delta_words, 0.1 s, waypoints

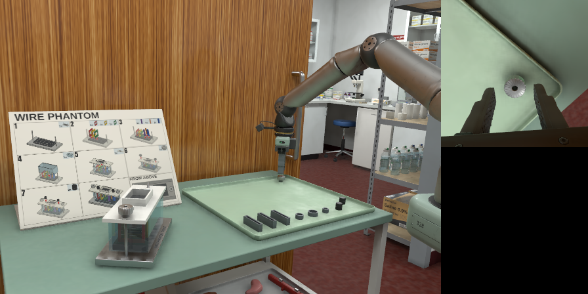R 231 330 1324, 0 100 0, 23 0 97, 44. Base. Camera 1242, 1 19 98, 100 -4 0

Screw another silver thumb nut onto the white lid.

R down 27 tipaway 0 B500500500
